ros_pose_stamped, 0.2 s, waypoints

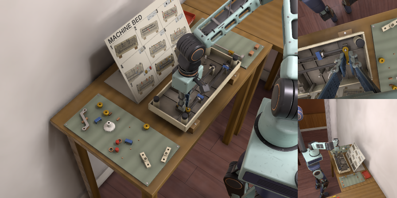R 348 -68 86, 0 0 -100, 25 97 0, 10. Base. Camera 160 663 1093, 25 -56 -79, -92 -40 -1
pose: {position: {x: 0.3475, y: -0.0679, z: 0.0864}, orientation: {x: 0.124, y: 0.992, z: 0.002, w: 0.001}}
gripper: {position: 0.0100}
base: {forward: 0.0000, left: 0.0000, turn_left: 0.000}

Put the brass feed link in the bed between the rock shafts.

pose: {position: {x: 0.3476, y: -0.0680, z: 0.0856}, orientation: {x: 0.124, y: 0.992, z: 0.002, w: 0.001}}
gripper: {position: 0.0182}
base: {forward: -0.0001, left: 0.0000, turn_left: 0.000}
